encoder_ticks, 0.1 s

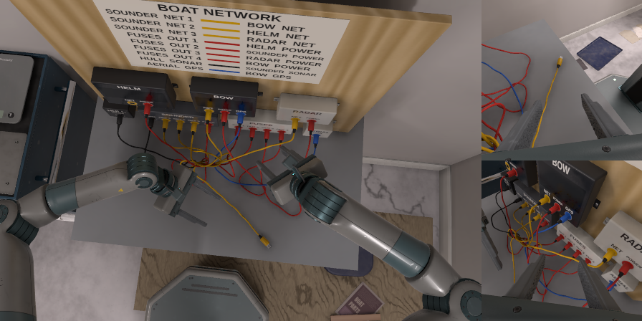R joints 73 52 -74 119 -115 64 29, 625 -171 261, 48 38 -79, 63 -78 0, 62. L joints 59 32 -74 103 -86 67 -49, 487 -10 123, -22 -59 -77, -94 35 1, 74. Torso joints 827. Base. Camera 394 -110 1271, 21 2 -98, 11 -99 0
2880,2640,1205,3399,739,2772,2380,62,2715,2411,1208,3217,1065,2812,1491,74,827,0,0,2048

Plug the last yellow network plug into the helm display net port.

2843,2788,1223,3374,922,2631,2082,66,2698,2300,1181,3145,1066,2815,1423,74,828,0,0,2048
